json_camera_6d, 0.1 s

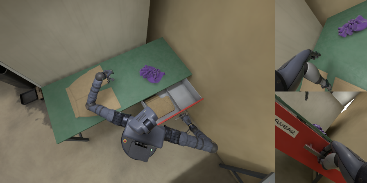R 497 292 1465, -30 -20 93, -37 -88 -31, 0, tips 15 43 122, 21 51 124, 5 48 122, -13 49 121, -28 60 109. L -267 -135 1248, -1 38 92, -30 88 -37, 96, tips 15 12 123, 21 -106 124, 4 -106 125, -13 -107 122, -28 -104 102. Base. Camera 2183, 1 -38 -92
{"right": {"position": [0.497, 0.292, 1.465], "rotation": [-0.879, 0.436, -0.191, -0.366, -0.876, -0.312], "gripper": 0.000, "thumb": [0.015, 0.043, 0.122], "index": [0.021, 0.051, 0.124], "middle": [0.005, 0.048, 0.122], "ring": [-0.013, 0.049, 0.121], "little": [-0.028, 0.060, 0.109]}, "left": {"position": [-0.267, -0.135, 1.248], "rotation": [0.955, 0.279, -0.102, -0.296, 0.880, -0.370], "gripper": 0.096, "thumb": [0.015, 0.012, 0.123], "index": [0.021, -0.106, 0.124], "middle": [0.004, -0.106, 0.125], "ring": [-0.013, -0.107, 0.122], "little": [-0.028, -0.104, 0.102]}, "base": [0.000, 0.000, 0.000]}

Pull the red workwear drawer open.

{"right": {"position": [0.500, 0.299, 1.458], "rotation": [-0.882, 0.431, -0.188, -0.364, -0.879, -0.309], "gripper": 0.000, "thumb": [0.021, 0.080, 0.100], "index": [0.019, 0.031, 0.113], "middle": [0.005, 0.044, 0.120], "ring": [-0.011, 0.044, 0.119], "little": [-0.027, 0.057, 0.108]}, "left": {"position": [-0.269, -0.134, 1.247], "rotation": [0.955, 0.278, -0.103, -0.296, 0.881, -0.369], "gripper": 0.096, "thumb": [0.015, 0.012, 0.123], "index": [0.021, -0.106, 0.124], "middle": [0.004, -0.106, 0.125], "ring": [-0.013, -0.107, 0.122], "little": [-0.028, -0.104, 0.102]}, "base": [0.000, 0.000, 0.000]}
